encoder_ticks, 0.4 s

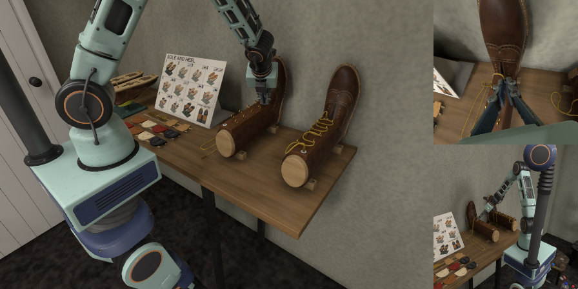R joints 32 31 12 112 62 23 -103, 602 -97 166, 54 26 -80, 43 -90 0, 6. Torso joints 438. Base. Camera -147 -558 534, 60 59 -54, 66 -75 -8
2412,2401,2187,3321,2749,2315,878,6,438,0,0,2048

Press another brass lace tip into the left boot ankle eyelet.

2374,2407,2152,3304,2702,2324,937,0,438,0,0,2048
